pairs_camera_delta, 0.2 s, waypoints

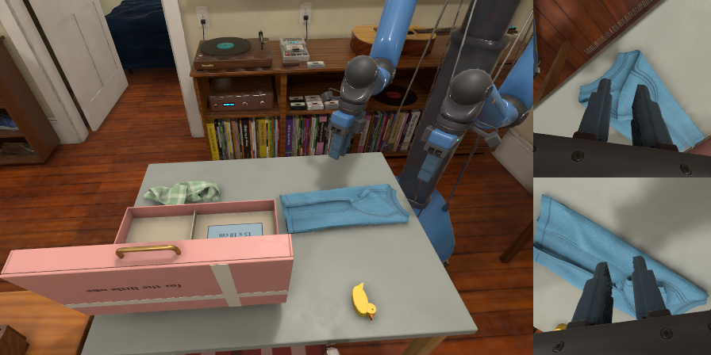R 201 -71 855, -12 82 55, 69 -33 64, 24. L 409 -10 775, -13 82 55, -69 33 -65, 25. Base. Camera 662, -2 -74 -68

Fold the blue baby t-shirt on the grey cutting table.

R: position x=-1 y=+1 z=+0 rotation rx=+0.1 ry=+0.0 rz=+0.0 | L: position x=-1 y=+1 z=+0 rotation rx=+0.1 ry=+0.0 rz=+0.0 | base forward=+9 left=+46 turn_left=-6.3
